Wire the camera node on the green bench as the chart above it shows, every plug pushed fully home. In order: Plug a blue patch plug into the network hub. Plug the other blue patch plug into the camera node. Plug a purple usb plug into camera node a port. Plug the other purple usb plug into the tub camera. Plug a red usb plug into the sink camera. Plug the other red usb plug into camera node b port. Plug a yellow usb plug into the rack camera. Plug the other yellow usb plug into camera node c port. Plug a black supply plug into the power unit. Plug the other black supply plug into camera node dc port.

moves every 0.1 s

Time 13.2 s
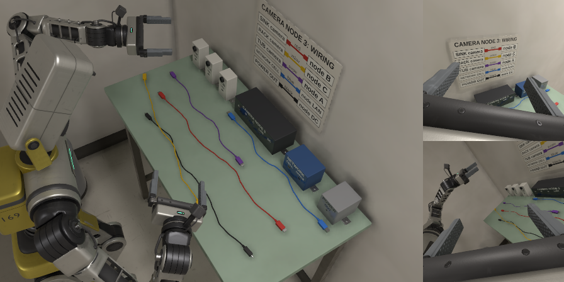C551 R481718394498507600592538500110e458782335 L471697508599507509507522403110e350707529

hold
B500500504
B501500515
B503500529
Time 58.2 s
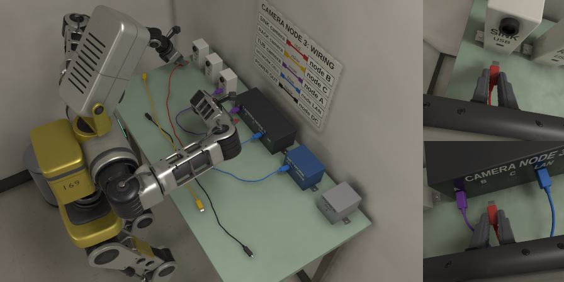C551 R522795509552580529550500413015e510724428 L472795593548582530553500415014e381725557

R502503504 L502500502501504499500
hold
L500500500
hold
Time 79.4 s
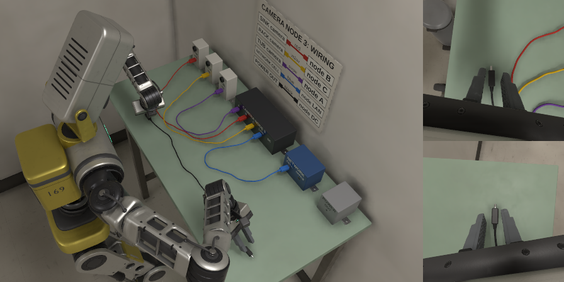C551 R529797385543583465437500423026e500723338 L438797525478583551592500540027e409729552

hold
R501504500500501500500 L501504499
R501509500500502500500 L501509499499500500500
R501514500500502500500 L501514499e505502498
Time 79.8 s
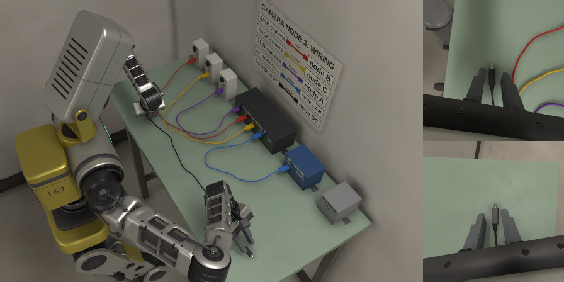C551 R530799385542583464435500424026e500724339 L439799524478584550592500540027e409730551

R501516500500503500500e504511505 L502516499e506504498
R501513499 L502513499
R500509499 L501509499
R500503500500500499500
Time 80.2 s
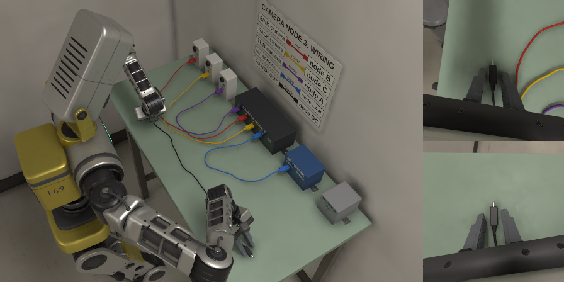C551 R530804384542583463433500425026e501727340 L439804524478584550592500540027e412732551

L500501500
R500500500
R500500500500500500473 L500500500500500500473
hold
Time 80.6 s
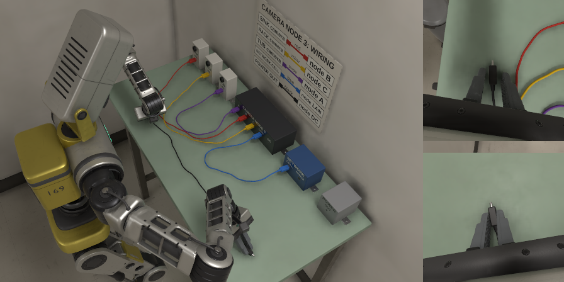C551 R530804385542583463433500425012e502727340 L439804524478584550592500540014e412732551

hold
hold
hold
hold
R501497500 L502494499
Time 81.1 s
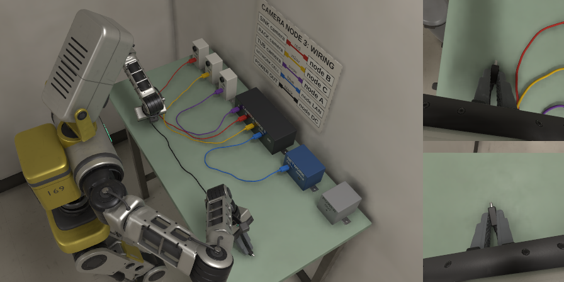C551 R530804385542583463433500425011e502727340 L439804524478584550592500540012e412732551

R502492501500498500500 L505487497500501500500
R503485501500494500500 L513479492500507500500e512487496
R506479502500490500500 L523473487500512500500
R512476505500487500500 L534474480500515500500e535469483
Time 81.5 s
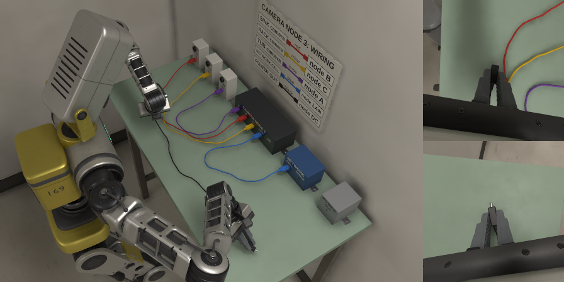C551 R532797385546583468442500418011e499725337 L447794520485584552596500528012e416727549

R517476507500485500500 L542478476500517500500e541465477
R522480509500484500500 L547483474500519500500
R525484511500483500500 L548489472500519500500
R527488512500483500500 L549493472500519500500
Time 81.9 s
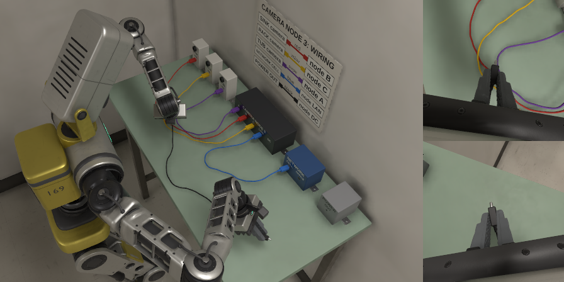C551 R542788390552583480464500407011e497722334 L468788508500583555600501500012e434717538

R529493512500484500500 L549496471500519499500
R530496512500484499500 L549498471500519499500
R529499513500483499500 L549499472500519500500
R529501513501483500500e504496505 L550500472499519499500e520499474
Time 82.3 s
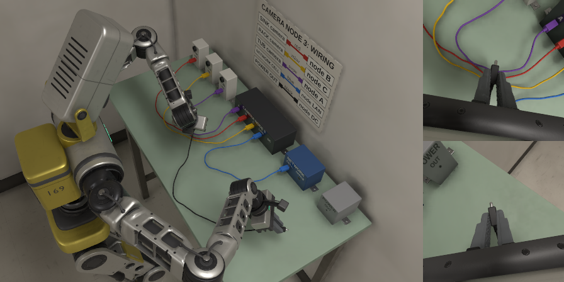C551 R555787395556583493489500401011e497722335 L490787495515583553596501471012e446717526

R529503513501484500500 L551502473499519499500e519500473
R529503513500484499500 L551503474500519499500e517507475
R528506513500483500500 L551504475500519499500e515513477
R528508513500483500500 L552506478500519499500e514513476
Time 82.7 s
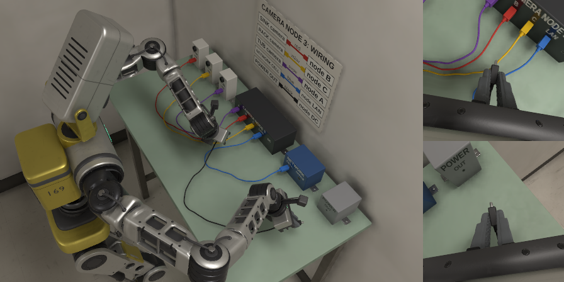C551 R568789401555583508514500401011e500721339 L512788484530583546584501445012e454719515

R527509513500484500500 L552508480500519499500e512511476
R525510513500484500500 L550510484499519499500e511512477
R522510511501484500500 L545511488499519499500
R517509509501484500500 L537511493500518499500
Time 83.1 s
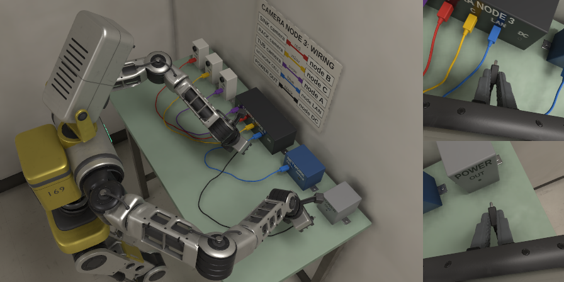C551 R579794406551583521537501407011e504723345 L533792477542584536565500424012e459725504

R513507507500485499500 L529510497500517499500
R509505505500489499500 L519508500500513500500
R506503503500493499500 L511506502500508500500
L505503502500504499500
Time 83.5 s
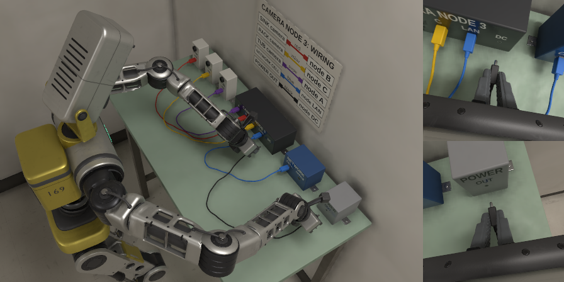C551 R582796408549583528550500414011e506725347 L540795476547584529552500414012e459728502

R500500500500499500500
hold
hold
R500500500
hold
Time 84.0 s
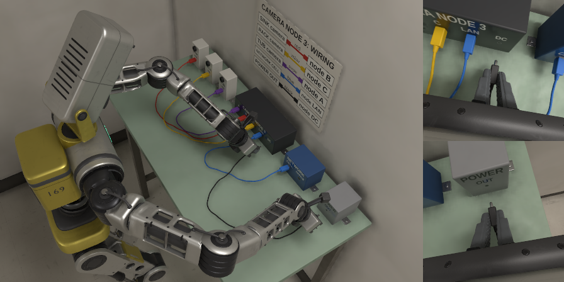C551 R582796408549583529551500414011e506725347 L541795477548583528551500414012e459729503

R503499503 L504501503
R510499507 L511502507500500501500
R513500508 L514502508
R511501506 L512500506
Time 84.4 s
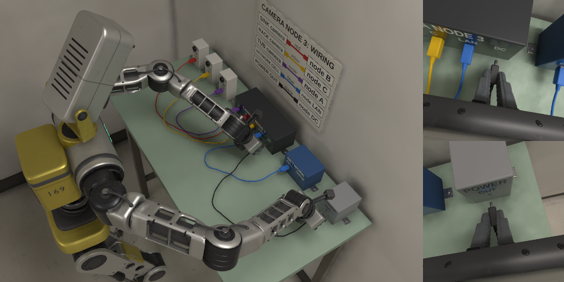C551 R586796411548583529551500414011e507725351 L545796480547584528551500414012e460730501

R508500505500500500500 L508500504
R506499504 L506500504
R505500503 L506500503
R506501503 L507499503
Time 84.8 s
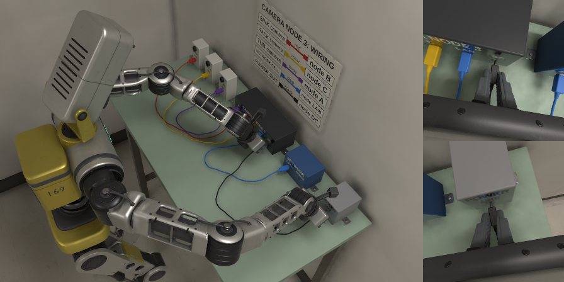C551 R589796413548583529551500414011e509726354 L548796481547584528551500414012e460732499

R507500504 L507500504500500499500
R508499504500500499500 L508500505
R510500505501500498500 L510500506
R512500506 L512501507501500498500
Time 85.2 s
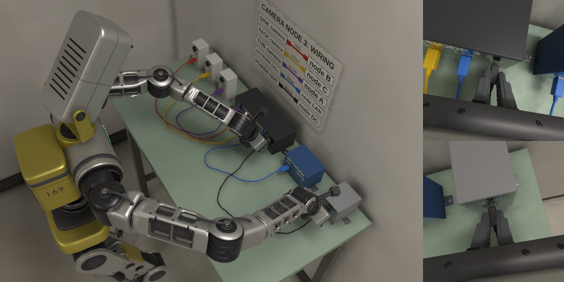C551 R590796413548583529551500414011e510727357 L549796482546584528551500414012e461733497

R512500507 L512501507
hold
hold
R505500503 L504500502
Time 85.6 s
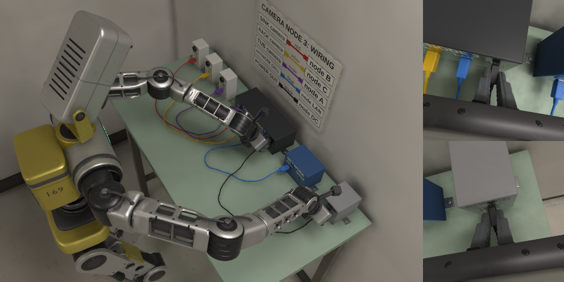C551 R591796414548583529551500414011e510728358 L550796482547584529551501414012e461733495

R502500501501500498515 L501500500500500498515
L500500500
R501500500
hold
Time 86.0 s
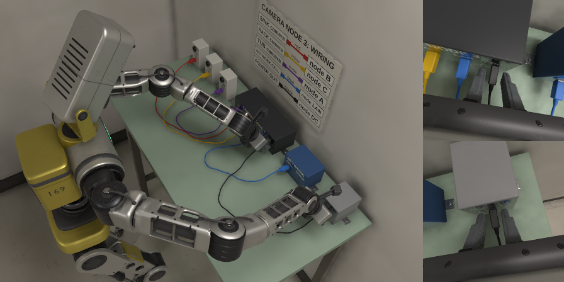C551 R592796414549582529551500414026e510727357 L550796482548583528551500414027e461733497

R499499499 L499499500
R499496499 L498495499
R498491498e498492496 L497491499
R495487497 L495488497
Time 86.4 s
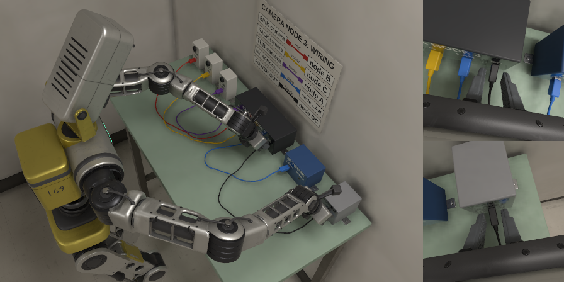C551 R591793414549582529551500414026e509726356 L549793482548583529551500414027e460731499

R492486496 L492486495
R484480489 L483479491
R476472482 L474471489e494472518
R470470476 L466469486
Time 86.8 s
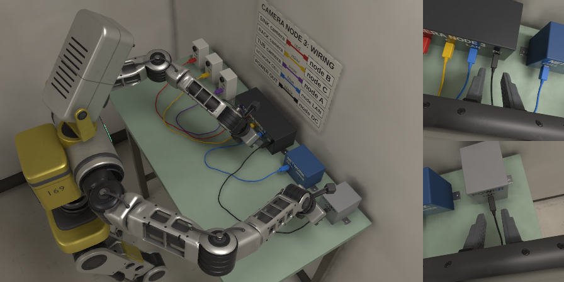C551 R584785409549582529551500414026e505721346 L542785478548583528551499414027e459723504

R468474474 L463473485
R472480477 L466480487
R477486481 L472486490
R484491487 L481491493
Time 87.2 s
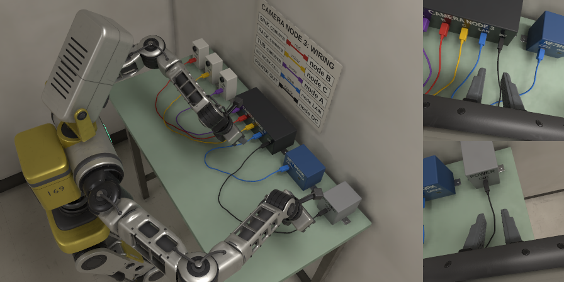C551 R571775398549582529551500414026e495720332 L526775472549583528551499414027e455714511

R491495492 L488495496
R496498497
R499500499
L500500500
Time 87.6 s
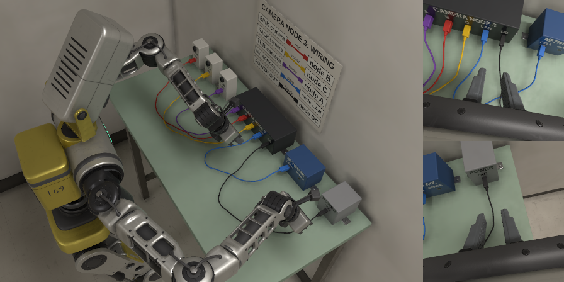C551 R569774397549582529551500414026e492721329 L524774472548583529551500414027e454713512

hold
hold
hold
hold
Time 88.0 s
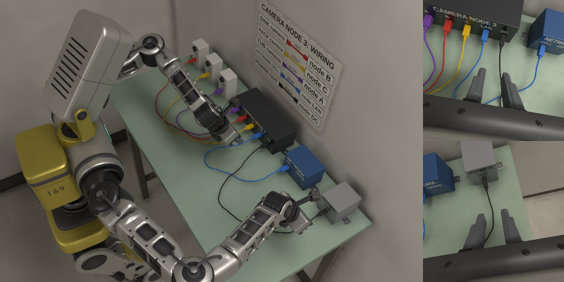C551 R569774397549582529551500414026e492721329 L524774472548583528551500414027e454713512

hold
hold
hold
hold
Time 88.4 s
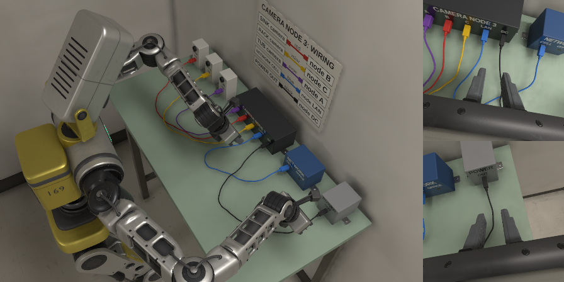C551 R569774397549582529551500414026e492721329 L524774472548583528551500414027e454713512

done
